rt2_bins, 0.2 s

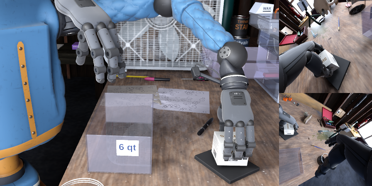R 491 68 273, 0 0 -100, 100 0 0, 96, tips 17 -13 122, 29 106 124, 6 107 125, -18 107 121. L 631 332 53, 0 0 -100, -74 68 0, 55, tips 16 -10 124, 27 -81 125, 6 -81 125, -16 -81 121. Camera 964 -249 437, -69 62 -36, 67 75 1

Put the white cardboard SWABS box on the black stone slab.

0 128 128 128 128 128 128 0 128 128 128 128 128 128 128 128 128 128 128 128 128 128 121 128 128 128 149 128 128 128 128 128 128 128 128 128 128 128 128
